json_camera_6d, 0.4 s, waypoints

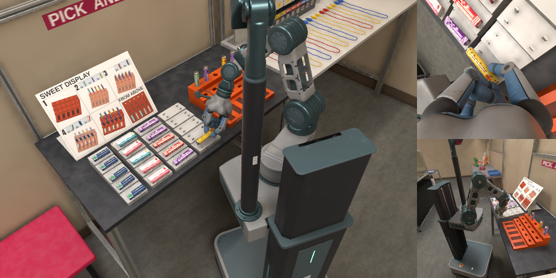R 8 -33 1388, -30 86 41, 67 -11 74, 0, tips 0 23 127, 18 0 161, 0 -18 94, -17 0 161. Base. Camera 1875, -6 -70 -71
{"arm": {"position": [0.008, -0.033, 1.388], "rotation": [-0.679, -0.498, 0.539, 0.668, -0.114, 0.736], "gripper": 0.000, "thumb": [0.000, 0.023, 0.127], "index": [0.018, 0.000, 0.161], "middle": [0.000, -0.018, 0.094], "ring": [-0.017, 0.000, 0.161]}, "base": [0.000, 0.000, 0.000]}

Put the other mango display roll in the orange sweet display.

{"arm": {"position": [0.007, -0.045, 1.377], "rotation": [-0.680, -0.496, 0.540, 0.667, -0.115, 0.736], "gripper": 0.000, "thumb": [0.000, 0.028, 0.121], "index": [0.002, 0.000, 0.154], "middle": [0.000, -0.023, 0.094], "ring": [0.000, 0.000, 0.152]}, "base": [0.000, 0.000, 0.000]}
